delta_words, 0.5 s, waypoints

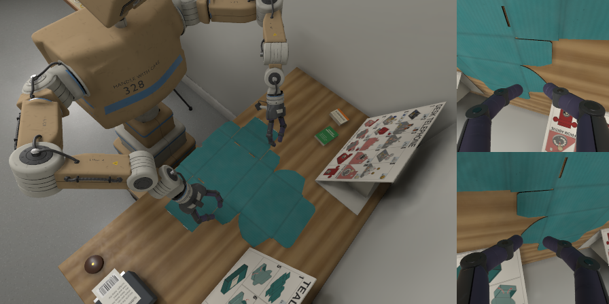R 27 823 222, 60 79 -9, 54 -32 78, 25, tips 0 -21 146, 0 21 147. L 251 823 490, 18 79 -58, 68 33 66, 26, tips 0 22 146, 0 -21 147. Base. Camera 1755, 7 88 47, 100 -8 0

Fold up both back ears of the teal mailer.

R right 5 down 64 away 6 tipaway 0 open 1t500500500i500500500 L left 3 down 63 near 3 open 1t500500499i500499500 B500500500
